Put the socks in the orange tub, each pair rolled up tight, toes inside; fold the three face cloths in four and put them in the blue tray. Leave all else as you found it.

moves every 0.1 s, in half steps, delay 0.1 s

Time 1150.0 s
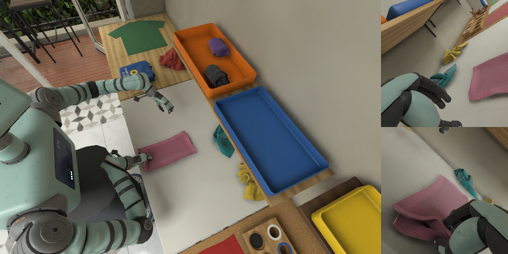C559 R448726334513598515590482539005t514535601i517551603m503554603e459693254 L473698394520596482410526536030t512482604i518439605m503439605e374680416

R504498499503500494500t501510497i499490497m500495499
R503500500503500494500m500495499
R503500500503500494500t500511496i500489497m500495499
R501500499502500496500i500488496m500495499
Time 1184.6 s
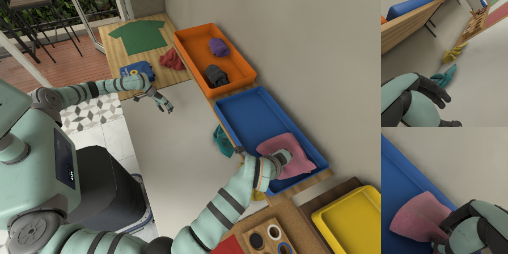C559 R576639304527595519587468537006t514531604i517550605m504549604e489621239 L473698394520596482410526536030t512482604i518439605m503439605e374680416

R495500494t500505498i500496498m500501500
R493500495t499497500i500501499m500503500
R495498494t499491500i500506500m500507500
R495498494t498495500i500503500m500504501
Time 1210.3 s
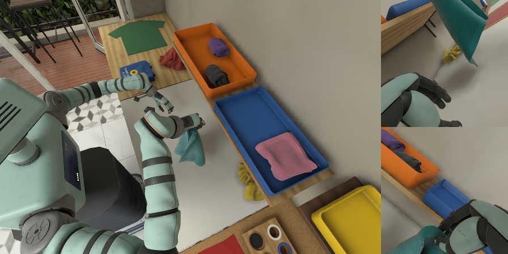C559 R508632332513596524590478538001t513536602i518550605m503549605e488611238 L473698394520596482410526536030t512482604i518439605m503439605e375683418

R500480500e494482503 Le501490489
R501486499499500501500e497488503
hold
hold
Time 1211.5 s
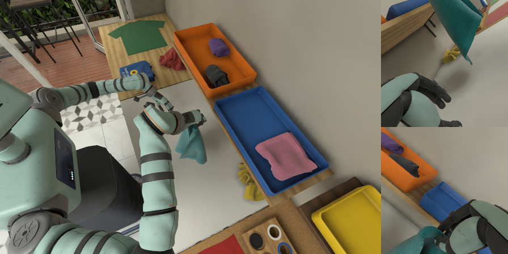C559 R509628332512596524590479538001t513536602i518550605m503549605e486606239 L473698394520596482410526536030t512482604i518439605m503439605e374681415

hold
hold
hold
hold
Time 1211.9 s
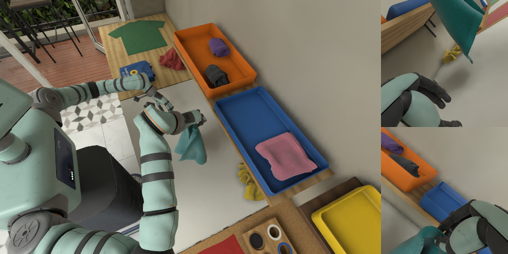C559 R509628332512596524590479538001t513536602i518550605m503549605e486606239 L473698394520596482410526536030t512482604i518439605m503439605e374681415

hold
hold
hold
hold
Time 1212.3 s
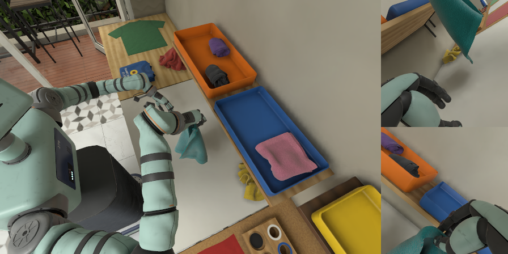C559 R509628332512596524590479538001t513536602i518550605m503549605e486606239 L473698394520596482410526536030t512482604i518439605m503439605e374681415

hold
hold
hold
hold
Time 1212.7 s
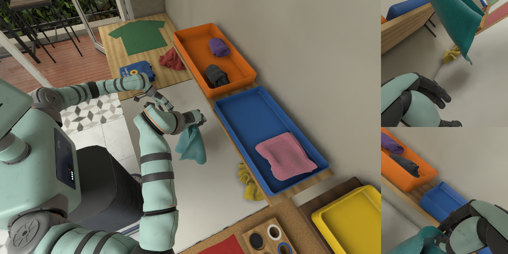C559 R509628332512596524590479538001t513536602i518550605m503549605e486606239 L473698394520596482410526536030t512482604i518439605m503439605e374681415

hold
hold
hold
hold
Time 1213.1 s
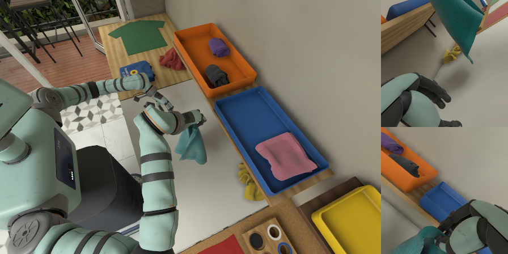C559 R509628332512596524590479538001t513536602i518550605m503549605e486606239 L473698394520596482410526536030t512482604i518439605m503439605e374681415

hold
hold
hold
hold
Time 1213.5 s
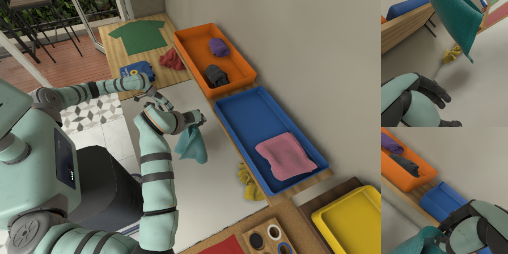C559 R509628332512596524590479538001t513536602i518550605m503549605e486606239 L473698394520596482410526536030t512482604i518439605m503439605e374681415

hold
hold
hold
hold
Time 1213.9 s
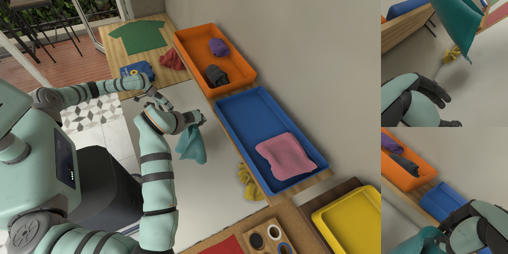C559 R509628332512596524590479538001t513536602i518550605m503549605e486606239 L473698394520596482410526536030t512482604i518439605m503439605e374681416

hold
hold
hold
hold
hold
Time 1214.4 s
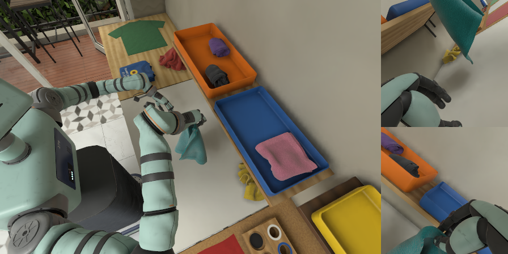C559 R509628332512596524590479538001t513536602i518550605m503549605e486606239 L473698394520596482410526536030t512482604i518439605m503439605e374681416

hold
hold
hold
R496496501492506500500 L490490477511502498500
R494494505482514501500 L481484458520504495500m500499500
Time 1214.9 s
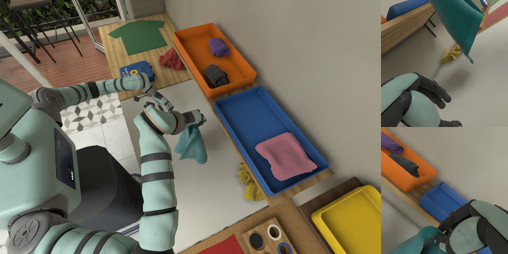C559 R509628332512597523590480538001t513536602i518550605m503549605e486606239 L473698394520596483410525536030t512482604i518439605m503439605e374681416

R493492507479518500500 L477482454523504495500
R493492507477518499500 L477484454523504495500t500501500i500499500
R494492505477516499500 L478484452523504495500
R496492504477516499500 L480484451521504497500
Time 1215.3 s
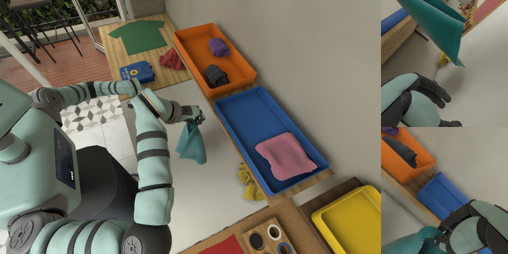C559 R508628333514599505595485529001t513536602i518549605m503549605e484599248 L468695385524597500412522543031t512483604i518439605m503438605e372681416

R497494506477518499500 L480484451523506495500
R495494507480518499500 L480484451523506495500t501501500i500499500m500499500
R494492505480516499500 L477484451521504497500e519508488
R494492505477516499500 L480484451523504495500
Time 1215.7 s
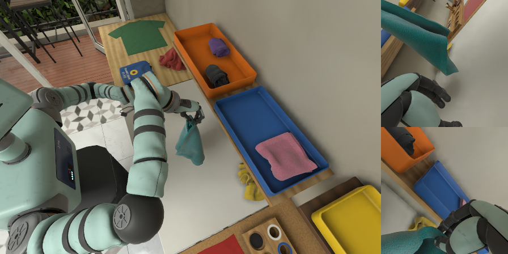C559 R507627334513598487598489519001t513536602i518549605m503549605e481593259 L464692375528595516415517550033t513483604i518438605m503438605e374681415

R494494505477516499500 L490484447523504495500
R494496505477518499500 L500486446522504494500t500501500
R497494506477518499500 L504486445523504493500
R497494506479516498500 L504486445523504493500
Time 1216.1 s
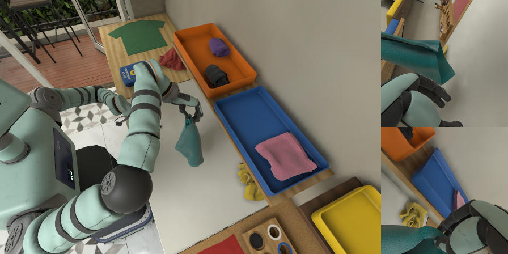C559 R506626335510594468599492507001t513536603i518549605m503549605e475588271 L463689364533589531417512554034t513484604i518437605m503437605e382683411

R496494504480516499500 L503484443520504492500
R494494503479516500500 L504484442520504492500i500499500m500499500
R496494504477516499500 L504486445523504493500
R496494504479516498500 L504486445523504493500
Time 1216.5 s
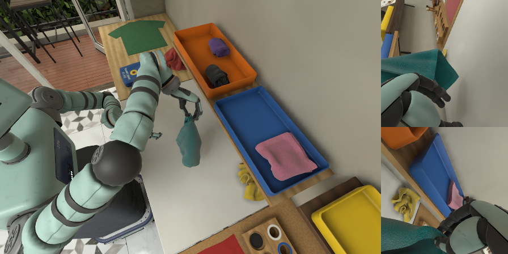C559 R506625336505588452600492496001t513536603i518549605m503549605e468586282 L464686353539581544419507558035t513484604i518437605m503437605e394687403

R496496504477518499500 L504486445522504491500
R496496504480516499500 L503486443522504491500
R496496501489508499500 L504486445523504493500
R496496498496502498500 L504486448520504492500
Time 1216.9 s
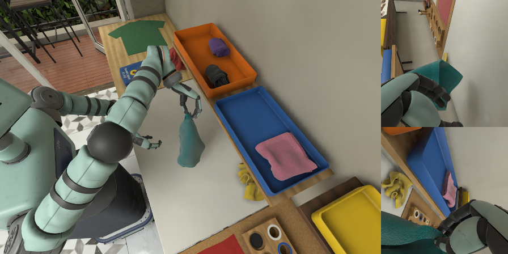C559 R505625338499579439598490485001t513536603i518549605m503549605e460589295 L465684342545570556421502561035t513484604i518437605m503436605e404689391

L502490466512504495500
L499496487504502499500
hold
hold
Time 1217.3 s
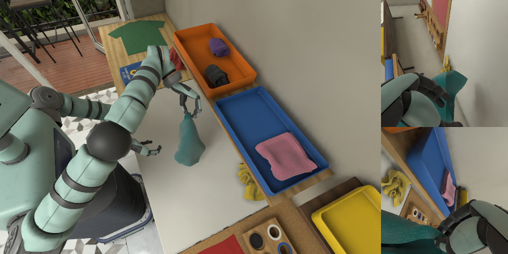C559 R505625337499579438598490485001t513536603i518549605m503549605e459590296 L466682336548564560422500562035t513484604i518437605m503436605e409690384

hold
hold
R499496496
R499498496
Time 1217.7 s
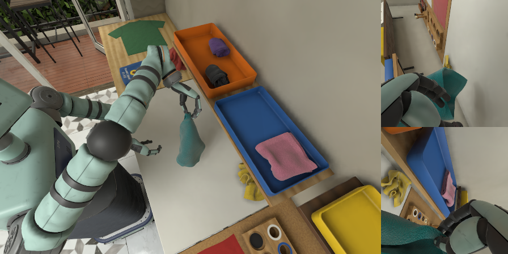C559 R505625338499579438598490485001t513536603i518549605m503549605e460590296 L466682336548564560422500563035t513484604i518437605m503436605e408690384

R499498496
hold
hold
hold
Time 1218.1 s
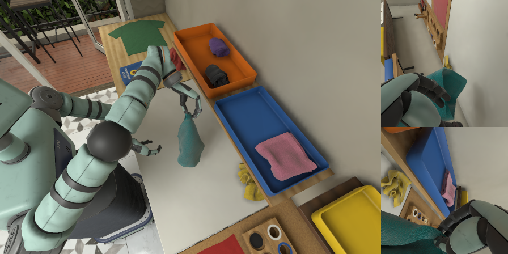C559 R505625337499579438598490485001t513536603i518549605m503549605e460590296 L466682336548564560422500563035t513484604i518437605m503436605e408690384

hold
hold
hold
hold
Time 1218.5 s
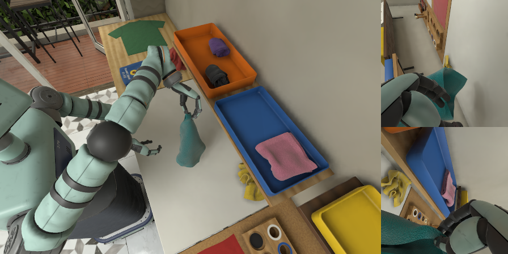C559 R505625337499579438598490485001t513536603i518549605m503549605e460590296 L466682336548564560422500563035t513484604i518437605m503436605e408690384

hold
hold
hold
hold
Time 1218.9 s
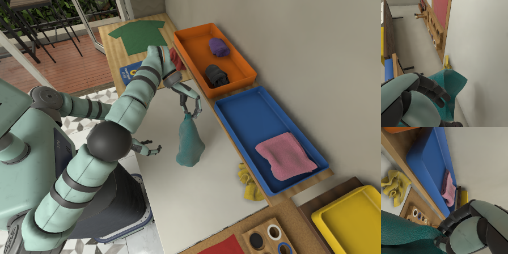C559 R505625337499579438598490485001t513536603i518549605m503549605e460590296 L466682336548564560422500563035t513484604i518437605m503436605e408690384

hold
hold
hold
hold
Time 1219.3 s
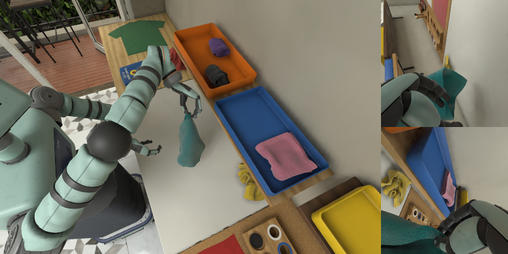C559 R505625337499579438598490485001t513536603i518549605m503549605e460590296 L466682336548564560422500563035t513484604i518437605m503436605e408690384

hold
R499496496511492501500 L500496494501504499500
R502496496524486503500 L505494490503506497500
R505496493528482504500 L506494489503508497500
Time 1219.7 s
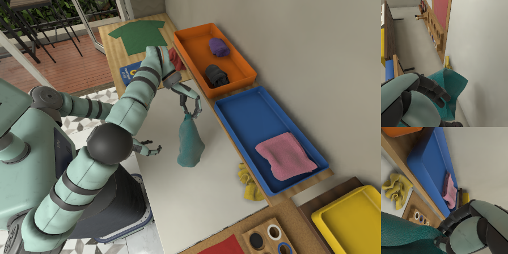C559 R505625338501582443599491489001t513536603i518549605m503549605e461588294 L466682336550563560423500564035t513484604i518437605m503436605e409690384

R503496492528482504500 L505496487503508497500
R502496493527482503500 L506496489503508497500
R502496496527482503500 L505496490503508497500
R503496497530482503500 L505494490503508497500
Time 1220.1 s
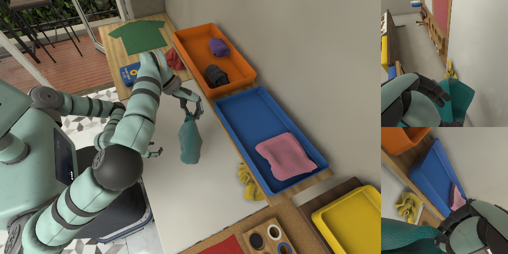C559 R507625337506592462600494501001t513536603i518549605m503549605e469586281 L468682334554561558427500568035t513484604i518437605m503436605e411687386

R502496496528482504500 L506494492503508497500
R503496494528482504500 L508496490503508497500
R503498494528482504500 L506496489503508497500
R503498494527482503500 L505494490503508497500
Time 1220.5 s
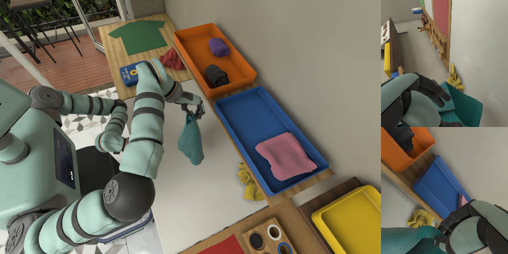C559 R508625337508598483599495514000t513536603i517549605m503549604e476588268 L470681332559558556431500573035t513484604i518437605m503436605e413684388

R503498494527482503500 L505494490502508496500
R503498497528482504500 L505494490502510496500i499501500m500501500
R503498497528482504500 L505496493503508497500e511478515
R504498496528482501500 L505496493503508497500
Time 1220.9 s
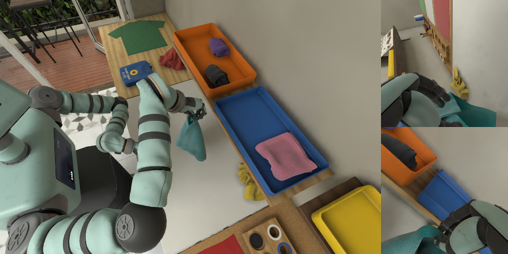C559 R509625338506600505596493526000t513536603i517549605m503549604e482594256 L471681330564556553436500577035t513484604i518437605m503437605e415681390

R503500494528482501500 L505494490503508497500
R503500494528482504500 L505494490503508497500
R503500497525484504500 L505496490503508497500
R501498499515490502500 L503496494
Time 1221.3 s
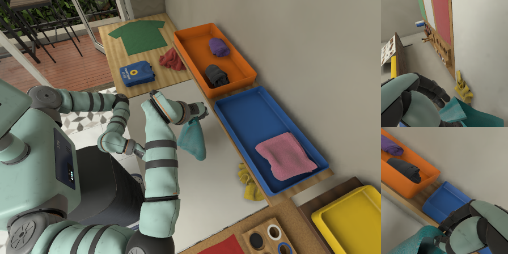C559 R510626337502596527592487537000t514536602i517549605m503549604e485602245 L473680328568553550441500581034t513484604i517437605m503437605e417678392

Rm501494498
hold
hold
hold
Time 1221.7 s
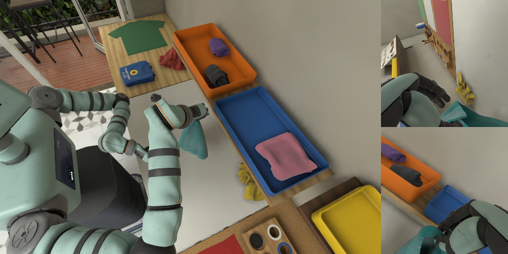C559 R510626337501595531591486539000t514536603i517549605m503549605e486605241 L474680327569553550442499581034t513484604i517437605m503437605e417677392

L497498500
R496496501
L496498501
hold
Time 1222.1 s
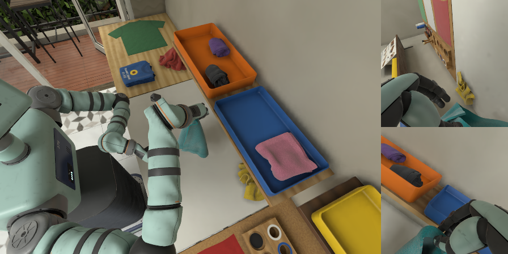C559 R510626338501595531591486539000t514536603i517549605m503549605e486605242 L473680327569553550442499581034t513484604i517437605m503437605e417677393

L499498501
hold
hold
hold
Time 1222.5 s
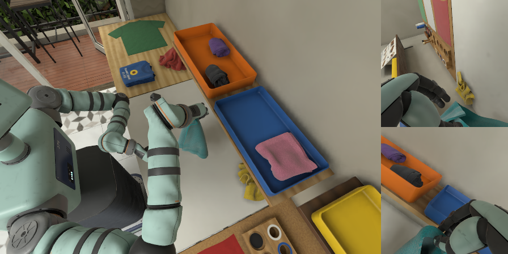C559 R510626338501595531591486539000t514536603i517549605m503549605e486605242 L473680327569553550442499581034t513484604i517437605m503437605e417677393

hold
hold
hold
hold
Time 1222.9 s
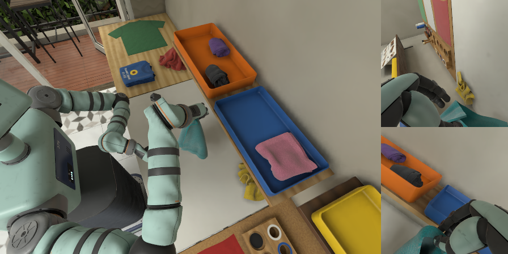C559 R510626338501595531591486539000t514536603i517549605m503549605e486605242 L473680327569553550442499581034t513484604i517437605m503437605e417677393

hold
hold
hold
hold
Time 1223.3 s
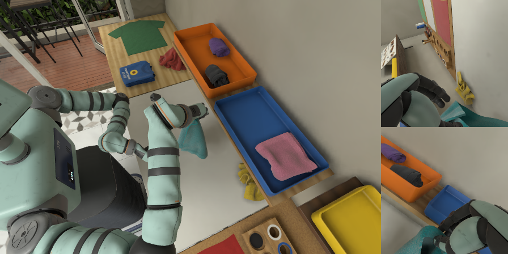C559 R510626338501595531591486539000t514536603i517549605m503549605e486605242 L473680327569553550442499581034t513484604i517437605m503437605e417677393

hold
hold
hold
R500496500507498507500 L503500500503504494500
R500494500512496516500 L508502500508506488500t500496500i500502500m500502500
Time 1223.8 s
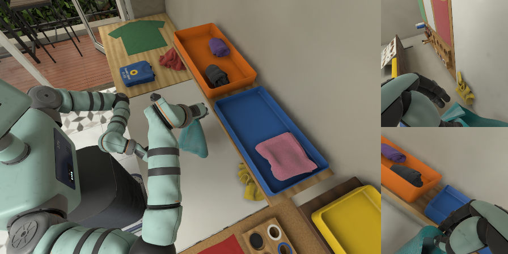C559 R510626338501595531591486539000t514536603i517549605m503549605e486605242 L473680327569553550442499581034t513484604i517437605m503437605e417677393

R500492497513496518500 L510504502509506486500t500499500i500501500m500501500
R500492497513496518500 L510504502509508486500t500495500i500503500m500502500
R500492497515494519500 L511504501509508486500t500501500i501500500m501500500
R500494497515496519500 L511504501509506486500t500501500
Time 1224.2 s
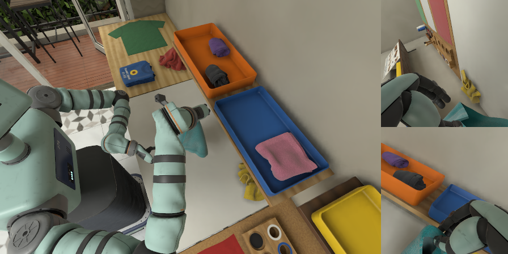C559 R510625338488591540591494541000t514536603i517549605m504548605e487608239 L476681328576543549446500584031t513482604i517439605m503439605e417674396

R499494499513496518500 L510502502508506485500t500501500i500499500m501500500
R499494499513496518500 L510502502508508485500m499500500
R500494500513496518500 L510504502509508486500t500495500i500503500m499502500
R500494500513496518500 L510504502508506488500t500500501i500499500m499500500
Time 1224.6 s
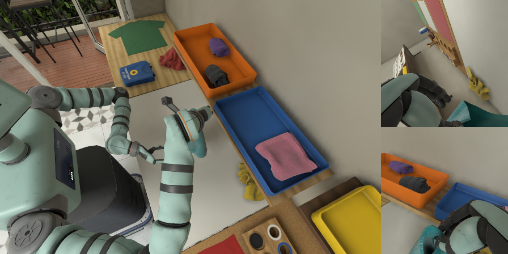C559 R510624338474584548590502544000t514536603i517549605m504548605e487612236 L479682328583531547450500587031t513483604i518439605m504439605e417672399

R499494499 L506500500505504493500i500500501
R499496499503498503500 L500498500t500502500i500499500
hold
hold
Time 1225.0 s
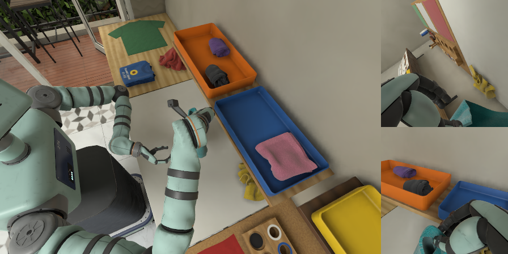C559 R511623338467578553589507546000t514536603i517549605m504548605e488614235 L481683328586524546453499588031t513482605i518439606m503439605e417670400

hold
hold
hold
L500496500m500501500
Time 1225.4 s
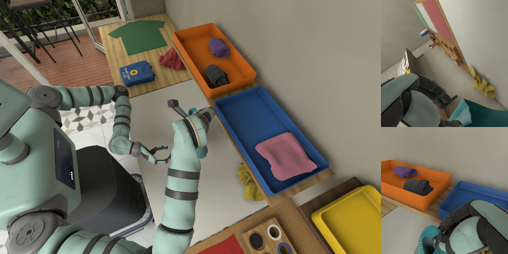C559 R511623338467578553588507546000t514536603i517549605m504548605e488614235 L481683328586524546453499588031t513482604i518439605m503439605e417670400

hold
hold
hold
hold
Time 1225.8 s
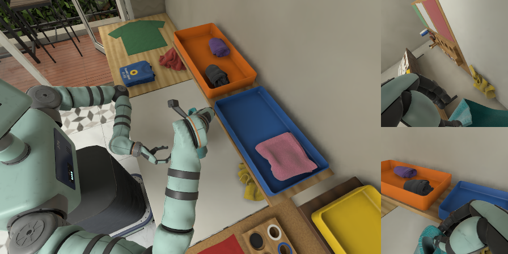C559 R511623338467578553588507546000t514536603i517549605m504548605e488614235 L481683328585524546453499588030t513482604i518439605m503440605e417670400

hold
hold
hold
hold
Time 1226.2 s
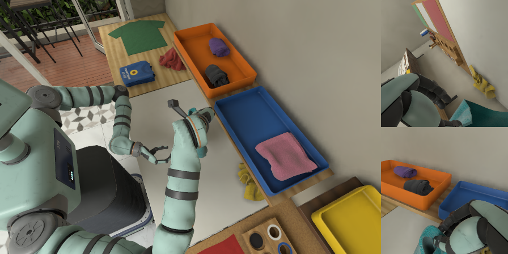C559 R511623338467578553588507546000t514536603i517549605m504548605e488614235 L481683328585524546453499588030t513482604i518439605m503440605e417670400

hold
hold
hold
hold
L501502507505510487500e496480520
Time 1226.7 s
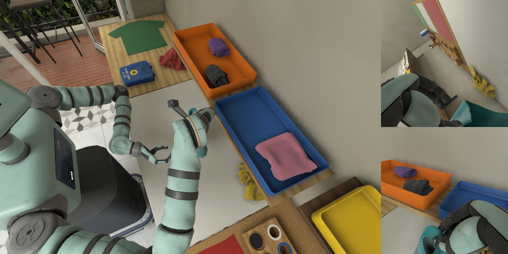C559 R511623338467578553588507546000t514536603i517549605m504548605e488614235 L481683328585524546453499588030t513482604i518439605m503440605e417670400

L508506515507520475500
L511508517507524472500
L511508517508526473500
L509508516508526473500
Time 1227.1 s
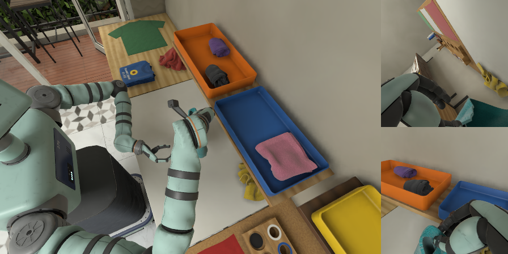C559 R511623338467578553588507546000t514536603i517549605m504548605e488614235 L483684330593510536464502593030t513482604i518439605m503440605e415666405

R496496498 L512506516508526473500e488478525
L512506516508526473500e491480519
L512506516508524476500t500499500
L514502509505516485500
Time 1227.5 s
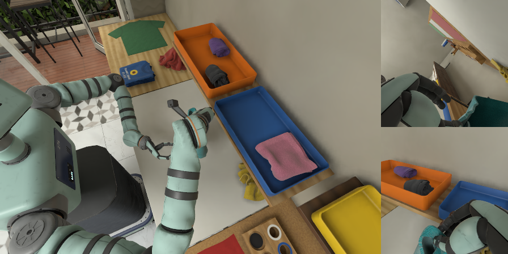C559 R510623338467578553588507546000t514536603i517549605m504548605e488614235 L487685333598489517483502599030t513482604i518439605m503440605e412661411

L520498504t500499500
L521494500i500501500
L521492500i500499500
L523492501i500501500
